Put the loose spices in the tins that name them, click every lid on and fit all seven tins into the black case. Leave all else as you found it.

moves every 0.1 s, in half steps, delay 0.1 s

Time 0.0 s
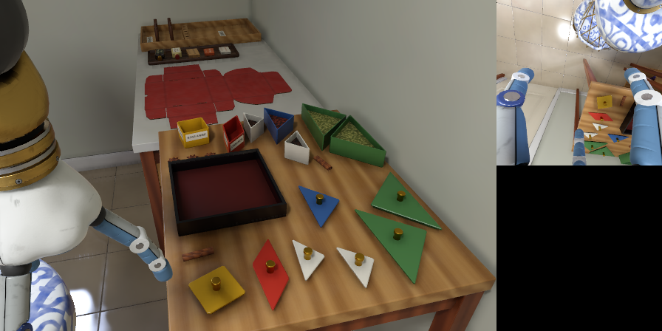C534 R457576306499600500510500600142t500418647i571541647m429541647e379496316

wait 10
R500498500
Re498508500
Re496516499
Re496522499
Re496526499
R500498500e496532499
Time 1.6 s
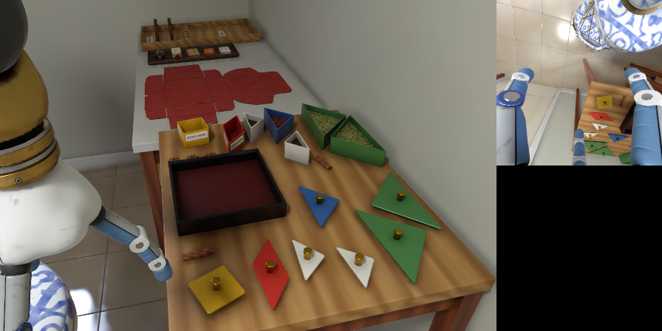C534 R457576306499600500510500600142t500418647i571541647m429541647e378499316

Re496536499
Re496540499
Re498542500
Re498542500
Re500542500
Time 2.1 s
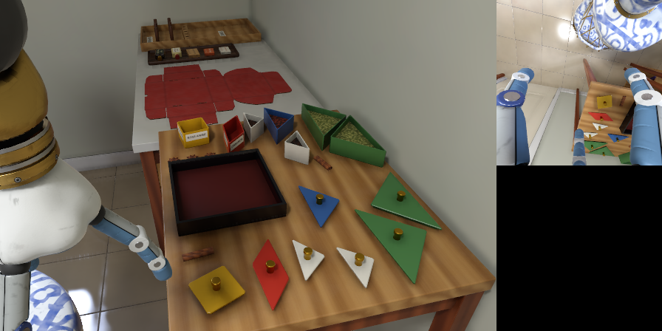C534 R457575306499600500510500600142t500418647i571541647m429541647e377509316

Re502542500
R500500500e502538500
Re502532500
R500502500e502528500
Re502522500
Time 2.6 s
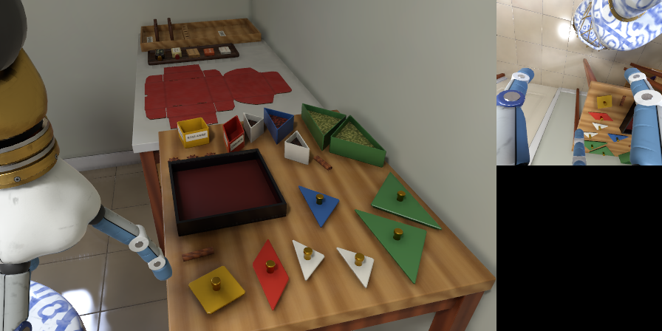C534 R457575306499600500510500599142t500418647i571541647m429541647e377519316

Re501516502
hold
hold
hold
hold
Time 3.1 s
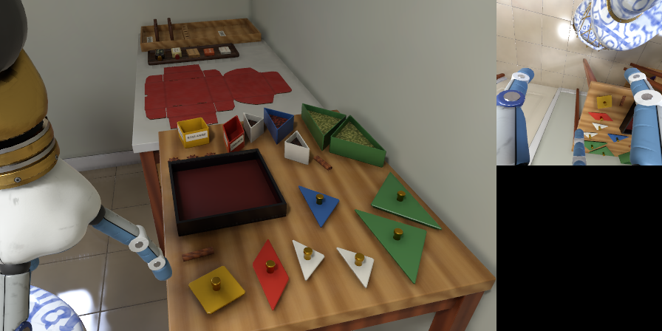C534 R457576306499600500510500599142t500418647i571541647m429541647e378523316

B500501501
B500507505
B500515511
B500524518
R499500502 B500532524
B500539529
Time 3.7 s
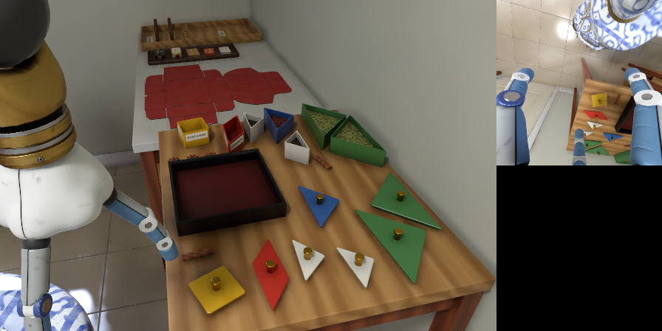C534 R458576314499600500507500600142t500418647i571541647m429541647e378523322

B500544533
B500548537
B500551539
B499552539
B499551538
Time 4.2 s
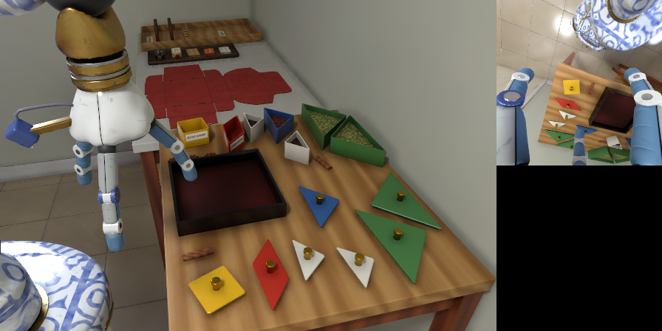C534 R460576350499600500494500600142t500418647i571541647m429541647e380523347

B499548536
B500544533
B500538529
B500532525
B500524519
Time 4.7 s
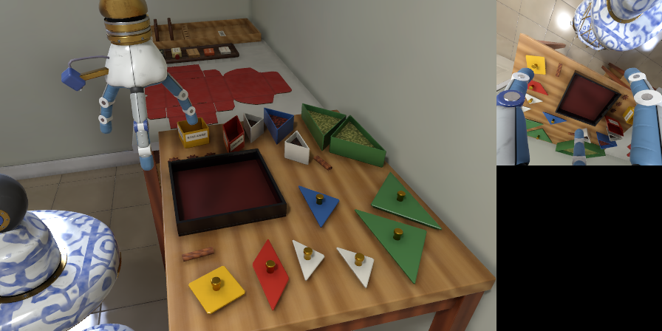C534 R457576386499600499481501598142t500418647i571541647m429541647e378523373

B500516512
B501507505
B505501501
B512499499
B521500500
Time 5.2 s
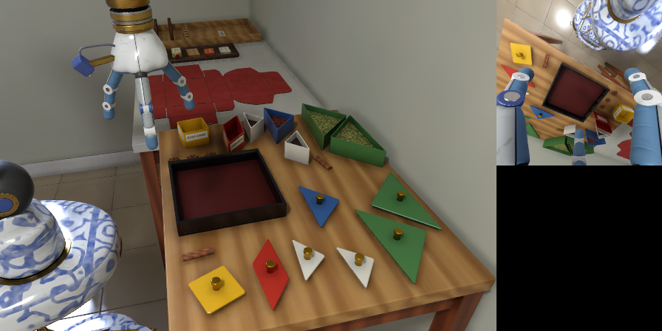C534 R456576397499600499477501597142t500418647i571541647m429541647e378523381

B530500500
B537500500
B542500500
B545500500
B545500500
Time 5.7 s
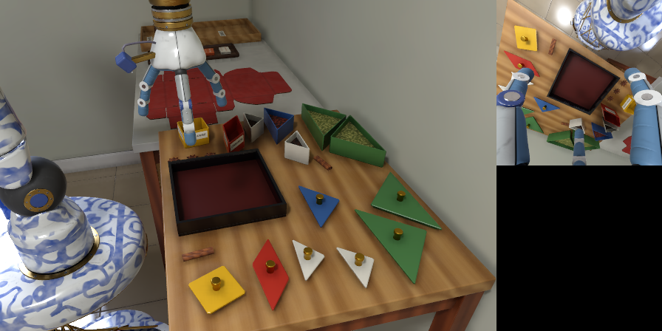C534 R472576400499600499477500597142t500418647i571541647m429541647e394523385

B544500500
B541500501
B535500501
B527500500
B519500500
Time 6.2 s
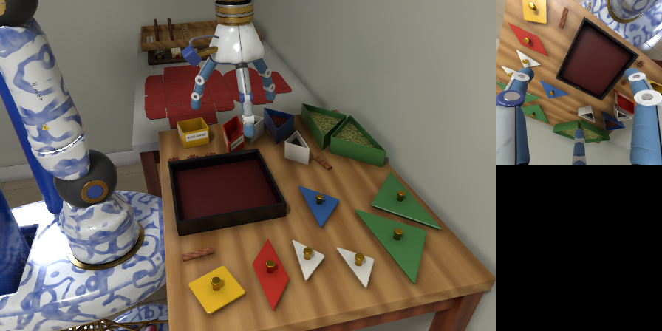C534 R495576406499600499477500597142t500418647i571541647m429541647e416523390

B510500500
hold
hold
hold
hold
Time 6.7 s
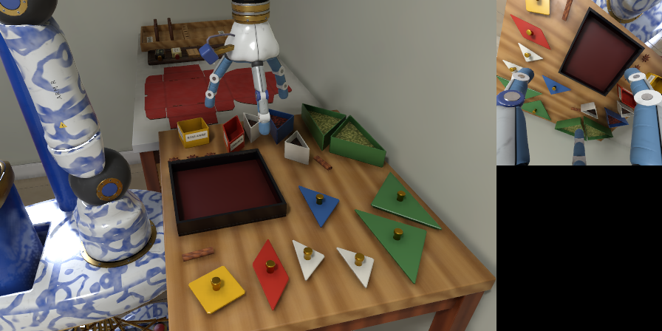C534 R499576407499600499477500597142t500418647i571541647m429541647e421523391

E497500
E479502
E451505
E427507
E421507
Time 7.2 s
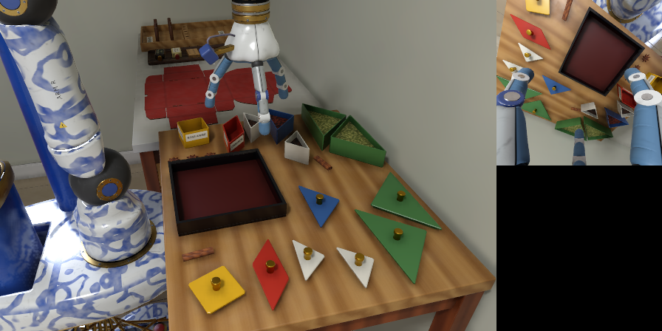C534 R500576407499600499477500597142t500418647i571541647m429541647e421523391

E438506
hold
hold
hold
hold
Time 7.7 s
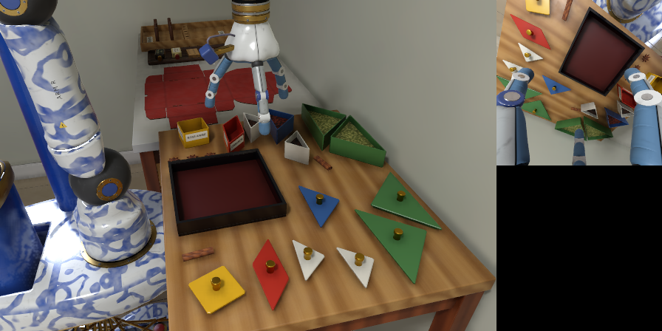C534 R500576407499600499477500597142t500418647i571541647m429541647e421523391

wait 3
R500498500
Re502510500
Re504522503
Re504530503
Re506530503
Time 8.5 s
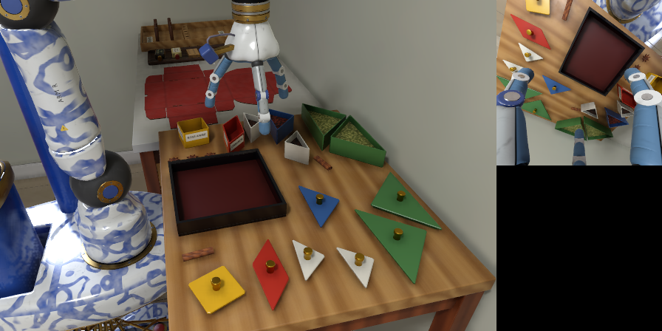C534 R500576407499600499477500597142t500418647i571541647m429541647e421525391

Re506528503
R500502500e504522503
hold
hold
hold
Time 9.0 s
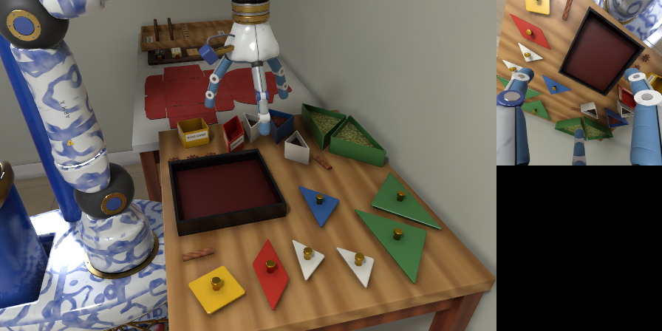C534 R500576407499600499477500597142t500418647i571541647m429541647e423531392

hold
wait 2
Re498500512
hold
Re497500518
R498498498t500503500i498499500m502499500
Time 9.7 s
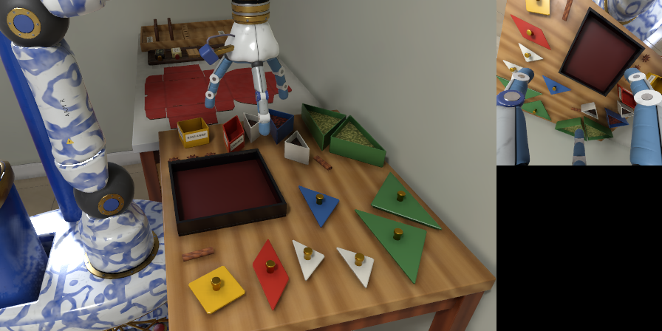C534 R500576407499600499477501597142t500418647i571541647m429541647e422531393

R489490486t500508500i493496500m507496500
R476484469t500512500i490494500m510494500
R463488450t500510500i491495500m509495500e463504493
R453496440t500508500i491495500m509495500
R449510437t500506500i491495500m509495500
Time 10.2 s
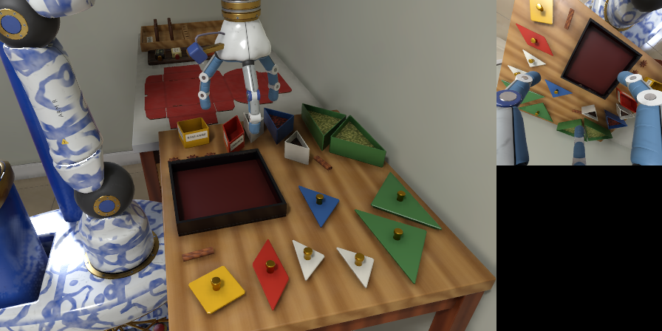C534 R495574401499600500477500597125t500430647i561535647m439535647e417531393

R451524437500498500500t500505500i491495500m509495500
R458542443t500506500i491495500m509495500
R465554452t500507500i491495500m509495500
R471566462t500507500i491494500m509494500
R474570466t500508500i490494500m510494500
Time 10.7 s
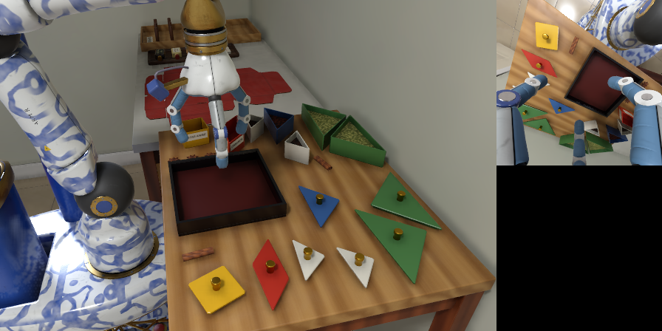C534 R483582385500600500476500597098t500440647i548528647m452528647e404534390

R478574469t500508500i490494496m510494496e473508503
R479576471t500508500i490494492m510494492e478506508
R481576474500498500500t500508500i489494488m511494488e484506511
R481574474t500510496i490494489m510495489e490502520
R481576474t500511491i491495493m509495493e495500517
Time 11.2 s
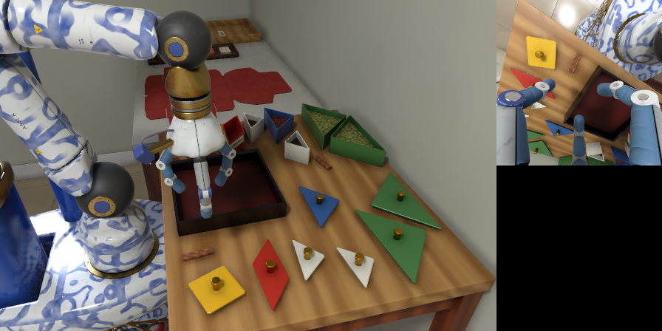C534 R477602377499600501476499597065t500452647i532518640m468518640e397536390

R481574474t500512488i497499497m503498497e496500507
R484564478t500512489i497499499m503498499e500500502
R490550488t500510494i498499500e504498501
R495528495t500506500i496497498m504498498e502498500
R498508498t500506500i485491491m515491491
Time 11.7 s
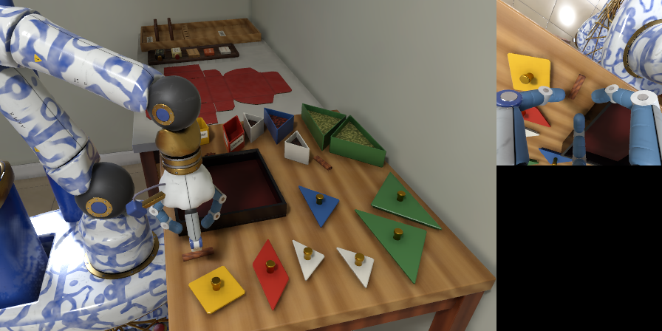C534 R472621371499600501475499597040t500470633i524514633m476514633e398536392

Rt500495501i500500501m500500501
Rt500498498i504502502
Rt500501498i507504504m493504504
Rt500503499i504502501
R502508500
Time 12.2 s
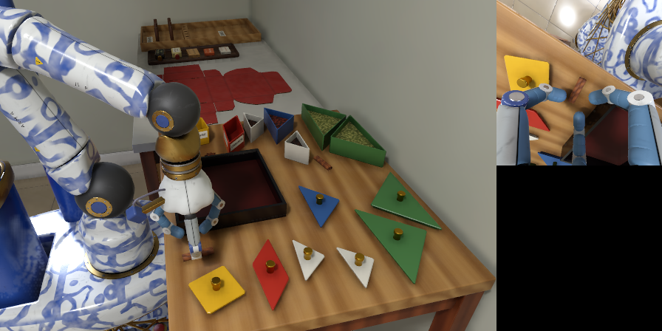C534 R472622371500600500475499597036t500471633i521512632m478512632e398536392

R506526501498502500500m499501500
R507536504
R506540503500502498500
R504536501
R502528500
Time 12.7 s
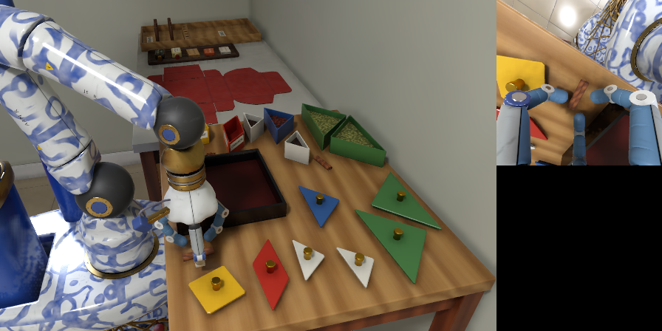C534 R473629371500600500477500597037t500473633i523513632m477513632e401535392

R500516500
R500506500
Ri500500501
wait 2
Rt500505501i497498501m504498501
R500502500
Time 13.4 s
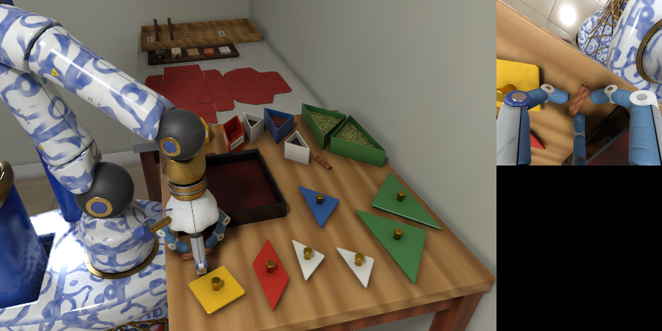C534 R473632371500600500477500597037t500473632i523513632m477514632e403534392

Ri496498501m504498501
R500500500t500503500i496498500m504497500
Ri496498500m504497500
Rt500503500i496498500m504497500
Rt500503500i496498500m504497500
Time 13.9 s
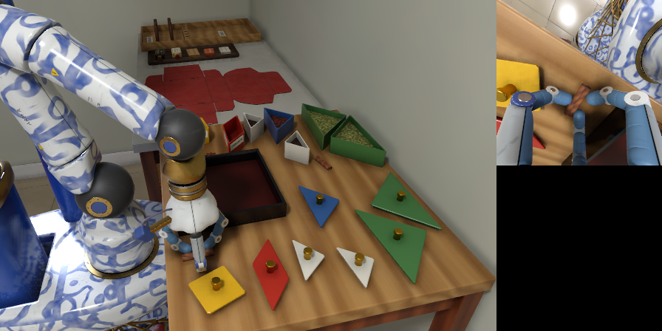C534 R473632371500600500477500597024t500480632i517510632m483510632e403534392

Rt500504500i496498500m504498500
Rt500499500i496498500m504497500
R500502500t500498500i496497500m504497500
Ri496497500m505497500
Ri496497500m504497500
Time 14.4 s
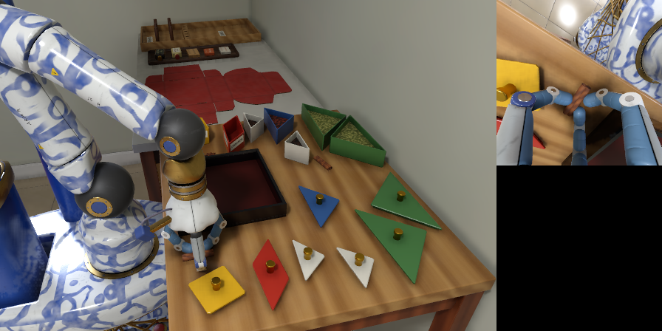C534 R473632372500600500477500597016t500480633i512508632m488507633e403534392

R500500500i496497500m504497500
Ri496497500m504497500
R500502500i496497500m505497500
Ri496497500m505497500
Rt500503499i499499499m501499499
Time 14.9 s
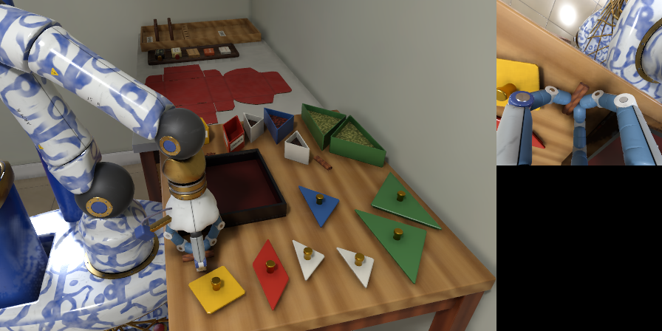C534 R473632372501600500477500597010t500478633i507505633m493505634e403534392

Rt500505498i497498497m503497497
R500502498t500506497i496497495m504497495
R500500500i496497496
hold
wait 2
R500480508
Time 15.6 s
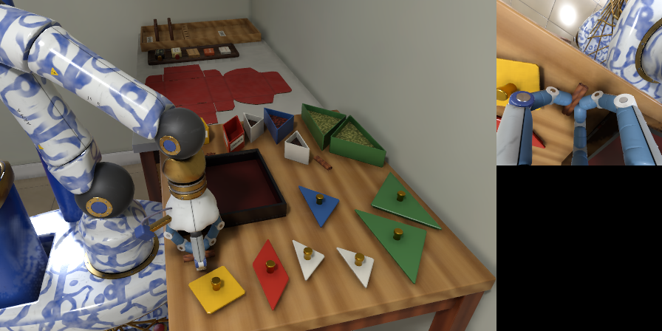C534 R473632372501600500477500597008t500480632i507505632m494505632e403534392

R502456519500498502500
R505438546500488502500
R510428571502476500500
R515434589502462500500
R520450594502452500500
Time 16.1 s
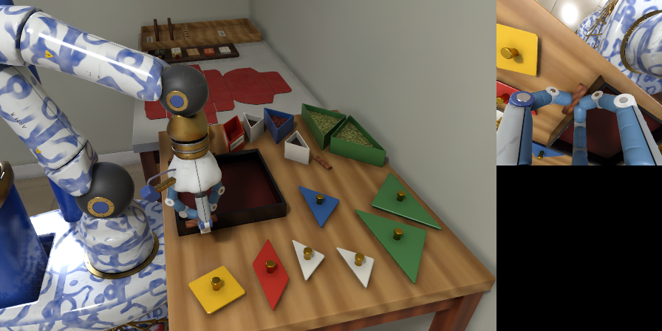C534 R475618383500600499465501594008t500480632i507505632m494505632e397536391

R525474599502446500500
R529490601502446500500
R526498605502446500500
R518500605502444500500
R508500605502444500500
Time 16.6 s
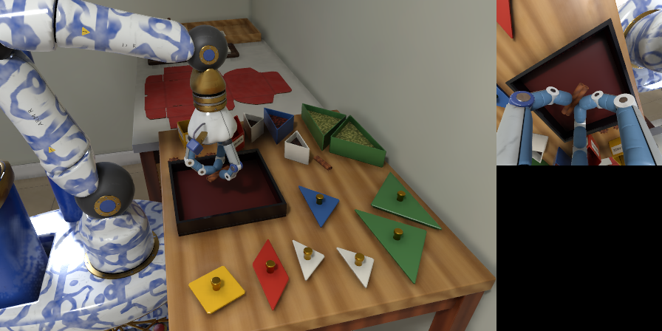C534 R481612409500600499425501566008t500480632i507505632m494505632e403535388

R501502608504446501500
R499504608504446501500
R504508607502446500500
R507512607502446500500
R511514610502448500500
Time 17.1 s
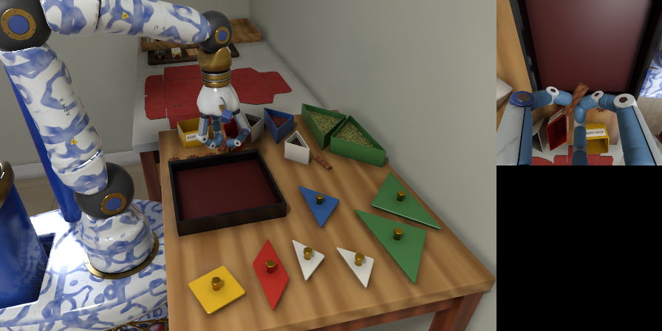C534 R482613437499600499402500522008t500480632i507505632m494505632e416532392

R513516613502460498500
R513520611502474498500
R511524590504486501500
R508524561
R504516529
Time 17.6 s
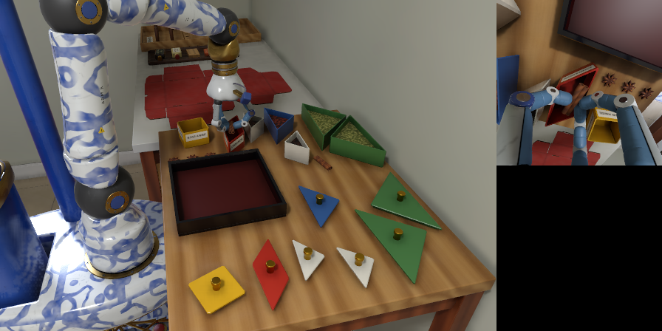C534 R484618464499600499400499495008t500480632i507505632m494505632e433531406

hold
hold
hold
hold
Rt500502499i501500499m499499499
Rt500497500i510505500m489505500
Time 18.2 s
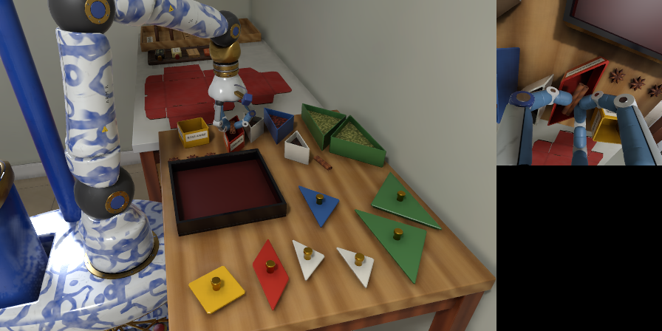C534 R485620466499600500400499495008t500480632i507505632m494505632e435531408

Rt500493501i516508501m483508500
Rt500493500i515508501m484508501
Rt500496500
Rm496502501
Ri501500500
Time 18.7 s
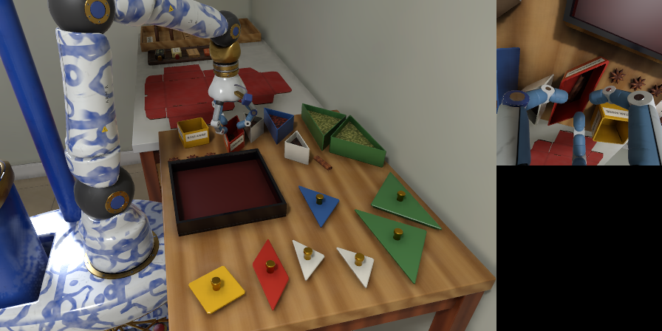C534 R485620466499600500400499495036t500473633i522513632m478513632e435531408

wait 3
R500498500
R498494498
R487488491
R471484482500502500500
R443486466500506500500
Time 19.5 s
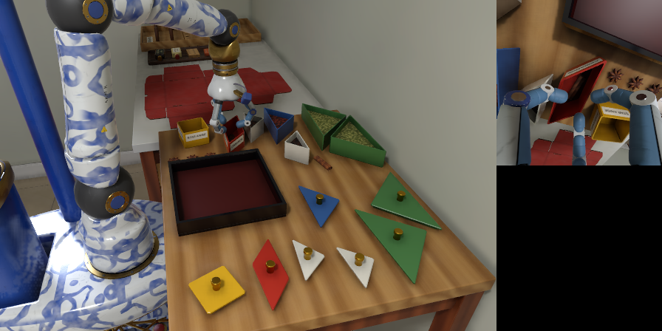C534 R484619465499600500400499495038t500473632i523513632m477513633e433531407

R421494454500512500500
R409504445500516500500
R405512443498516502500
R407522443498516502500
R416530449500514502500
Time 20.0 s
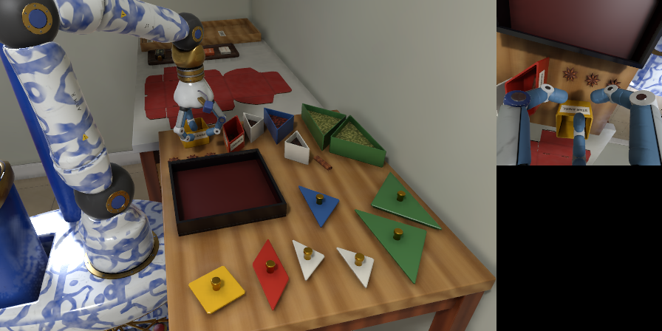C534 R464618453501600500400500506038t500473632i523513632m477513633e417532391

R440532464500508502500
R463530479
R483518491
R494506497
hold
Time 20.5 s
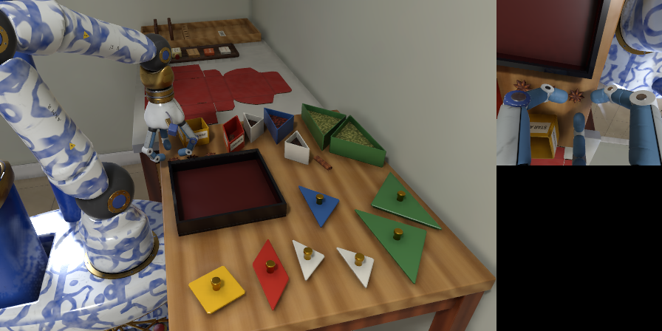C534 R450625444501600500401501512038t500473632i523513632m477513633e407535381

hold
R502510502500508502500
R503520505500516500500
R503524505500512500500
R502524500500506500500
